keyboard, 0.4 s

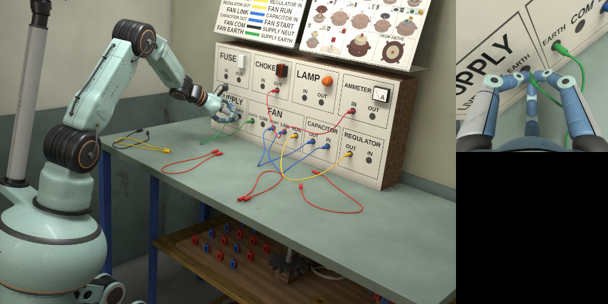R 59 540 1921, 79 49 36, -12 71 -69, 8, tips 0 -12 144, 10 6 146, -11 6 145. Base. Camera 630, 2 34 94, 100 -7 0

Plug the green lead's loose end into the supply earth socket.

> d4 r1 w3 x8
